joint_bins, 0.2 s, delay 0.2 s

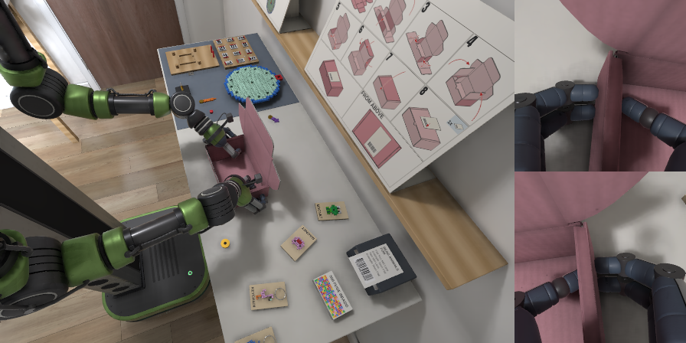R joints -11 -15 98 43 -48 66, 490 -107 14, 63 -4 -77, 0 -100 5, 4, tips 0 -19 128, 12 2 127, -12 2 129. L joints -8 -18 98 54 -46 62, 477 113 14, 63 -2 -77, 8 -99 9, 21, tips 0 28 128, 12 -10 128, -12 -11 129. Torso joints 681. Base. Camera 346 -415 723, 20 49 -85, 95 -32 3

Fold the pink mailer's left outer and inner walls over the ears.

128 128 128 128 128 128 0 128 128 128 128 128 128 128 128 128 131 128 127 132 125 125 0 128 128 128 128 129 128 128 129 128 128 128 128 128
